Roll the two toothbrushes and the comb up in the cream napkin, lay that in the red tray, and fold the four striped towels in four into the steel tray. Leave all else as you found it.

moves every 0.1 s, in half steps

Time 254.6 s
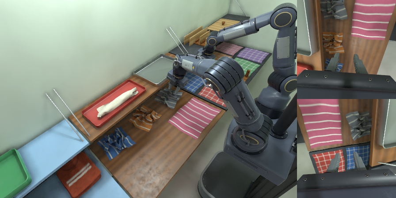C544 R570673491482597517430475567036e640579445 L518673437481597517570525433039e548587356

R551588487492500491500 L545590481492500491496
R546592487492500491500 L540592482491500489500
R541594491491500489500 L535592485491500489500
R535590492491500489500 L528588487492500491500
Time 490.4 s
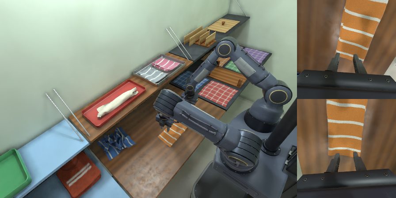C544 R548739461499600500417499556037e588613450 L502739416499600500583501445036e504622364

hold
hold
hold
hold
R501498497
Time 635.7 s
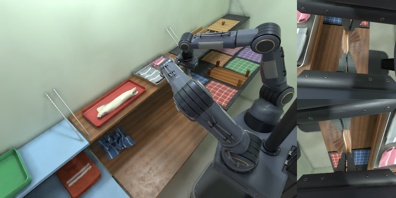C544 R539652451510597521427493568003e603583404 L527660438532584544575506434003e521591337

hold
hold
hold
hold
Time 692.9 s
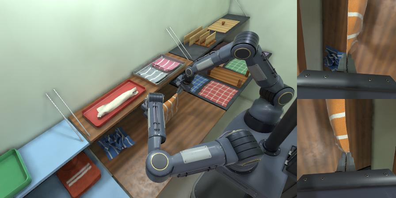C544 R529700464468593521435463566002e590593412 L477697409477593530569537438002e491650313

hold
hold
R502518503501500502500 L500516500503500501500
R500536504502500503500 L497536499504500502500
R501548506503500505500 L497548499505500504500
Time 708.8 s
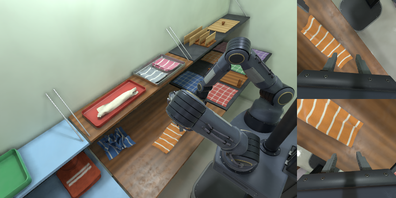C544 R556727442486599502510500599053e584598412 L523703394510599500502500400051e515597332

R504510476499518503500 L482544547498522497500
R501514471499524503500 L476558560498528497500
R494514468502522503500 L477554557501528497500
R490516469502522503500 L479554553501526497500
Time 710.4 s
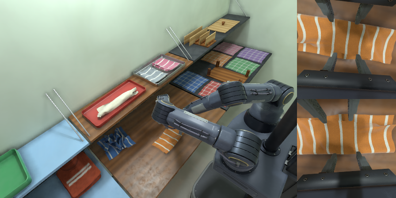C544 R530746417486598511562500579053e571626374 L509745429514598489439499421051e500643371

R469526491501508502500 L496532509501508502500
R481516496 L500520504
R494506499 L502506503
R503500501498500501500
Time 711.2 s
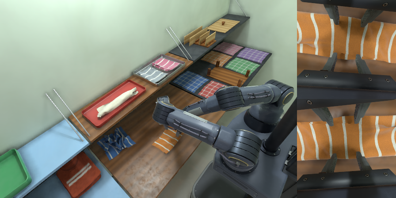C544 R526750416486598511564500577053e569631373 L509749430513598489436500423051e501646373

R500522500e493524497 L500522500
R501526502e490524504 L500528500
R503524501e491518508 L501524502
R503522501e493516507 L501520502
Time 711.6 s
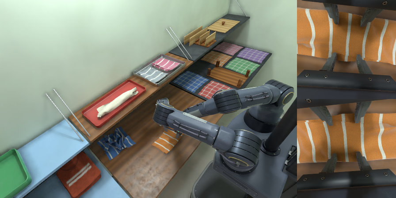C544 R526755416486598511564500577053e568636373 L509755431513598489436500423054e501650374

R502516499e494512506 L503516501
R502512499 L502512499
R503510501 L502510499
R503506501
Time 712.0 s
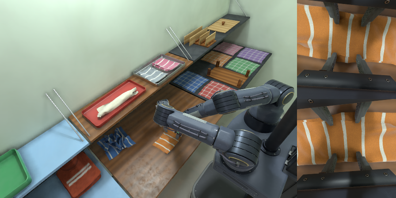C544 R526757416486598511564500577053e567637374 L509757430513598489436500423054e501652375

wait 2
R503506501500500500496 L503502501500500500495
hold
R503506501500500500496
hold
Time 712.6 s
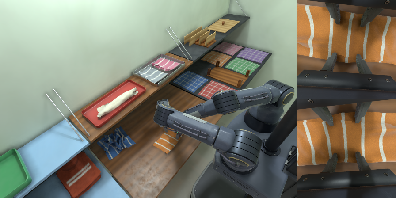C544 R526757416486598511564500577049e567638374 L509757431513598489436500423049e501652375

R503506501500500500497
hold
hold
hold
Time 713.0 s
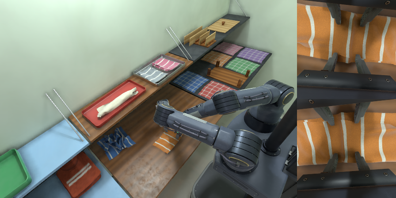C544 R526757416486598511564500577047e567638374 L509757431513598489436500423049e501652375

R504506500500500500496 L502502499500500500494
hold
hold
hold
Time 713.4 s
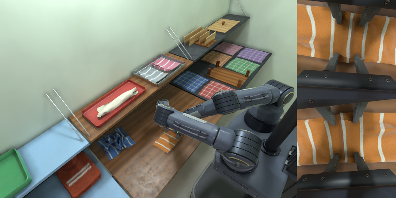C544 R526757416486598511564500577044e567638374 L508757431513598489436500423043e501652375

hold
hold
R506506501500500500494 L503502498500500500495
hold
hold
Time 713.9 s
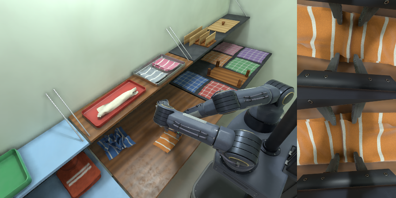C544 R526757416486598511564500577038e567637374 L508757431513599489436500423038e501652374

R504506500
R504506500500500500494 L504502500500500500494
hold
hold
hold
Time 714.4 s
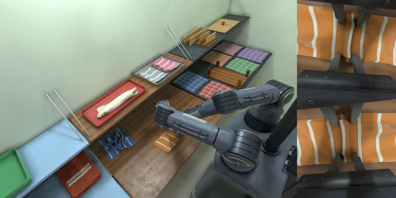C544 R526757416486598511564500577033e567637374 L508757431513599489436500423032e501652374

R504506500500500500494 L502502499499500498495
hold
hold
hold
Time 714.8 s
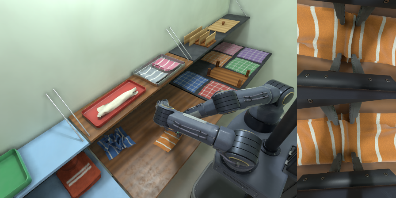C544 R526757416486598511564500577027e567637374 L508757431514598489436500423027e501653374

R504506500499500498494 L502502499500500500494
hold
hold
hold
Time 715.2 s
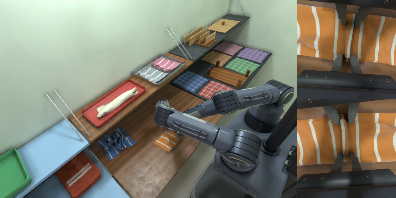C544 R526757416486598511564500577022e567638374 L508757431514598489437500423021e501653374

R504506500500500500494 L504502500499500503494
hold
L503502501500500500500
hold
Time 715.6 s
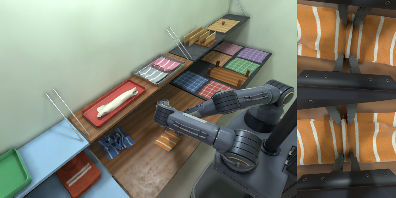C544 R526757416486598511564500577017e567637374 L508757431513598489437500423016e501652375

hold
hold
R504506500500500500493 L502502499500500500495
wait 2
R504506500500502500504
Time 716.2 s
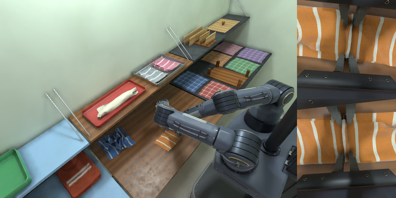C544 R526757416486598511564500577013e567637374 L508757431514598489437500423012e501652375

hold
hold
R504506500500500500492 L503502501500500500496
hold
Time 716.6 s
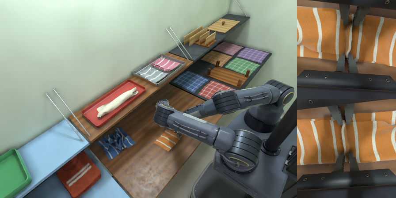C544 R526757416486598512564500577013e567637374 L509757431514598489437500423008e501652375

hold
hold
hold
R503508498499500498504
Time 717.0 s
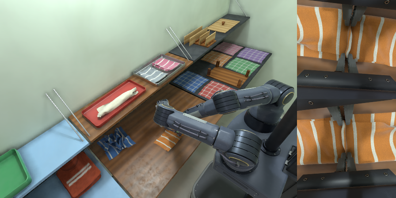C544 R526757416486598512564500577004e567637374 L509757431514598489437500423008e501653375

R505508497499500498497 L502504499501502502497
hold
L502502499500500500500
hold
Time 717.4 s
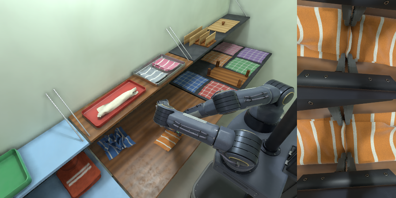C544 R526757416486598512564500577003e567637374 L509757431514598489436500423006e501652375

hold
L502504499499500503497
hold
hold
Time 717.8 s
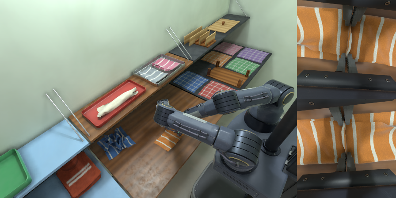C544 R526757416486598512564500577003e567637374 L509757431513598489436500423006e501652375

L502504499500500500500
hold
hold
hold
R505498497 L502494499
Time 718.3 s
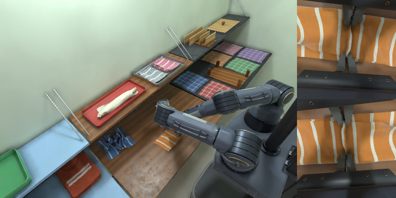C544 R526757416486598512564500577003e567637374 L509757431514598489436500423006e501652375

R505488497 L501482497e496494493
R503478498 L503474498
R504470500 L503472498
R506468499 L504470500
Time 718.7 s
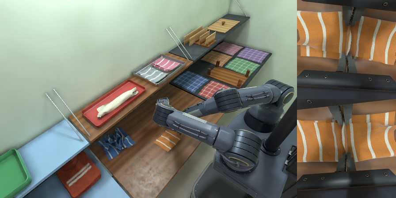C544 R526752416486598511564500577003e568634373 L509752430513598489436500423004e500650373

R506470499 L506468499
R506468499500496500500 L506466499500498500500
R506466499500494500500 L505466497500494500500
R509466499500492500500e513476494 L507466496500492500500
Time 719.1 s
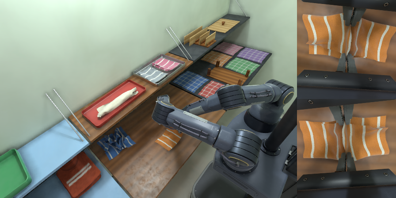C544 R527746416486598511562500578003e570629373 L510746430514598489438500421004e500645372

R512466500500492500500 L507464496500492500500
R513464499500492500500 L508464495500492500500
R513462499500494500500 L510462494500494500500
R516460499500494500500 L512460493500494500500
